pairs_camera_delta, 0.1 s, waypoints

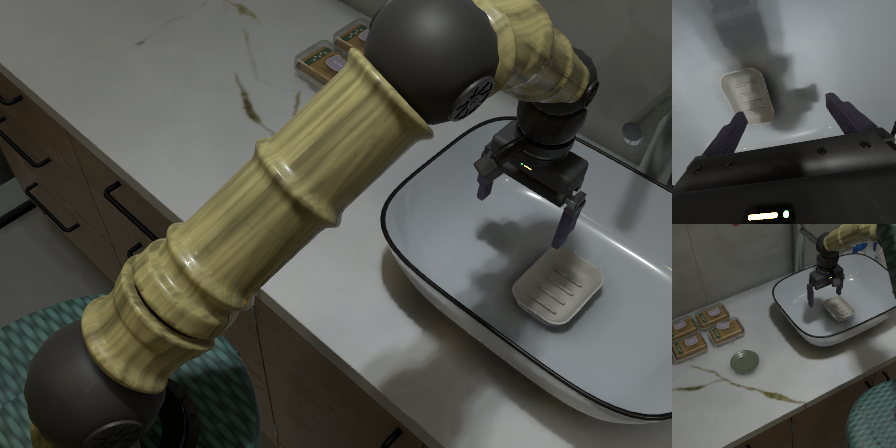R 247 -14 971, 0 64 77, -71 -54 45, 110. Camera 880, -1 -64 -77

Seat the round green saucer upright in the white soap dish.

position x=-73 y=-62 z=+8 rotation rx=+0.0 ry=-0.1 rz=+0.0
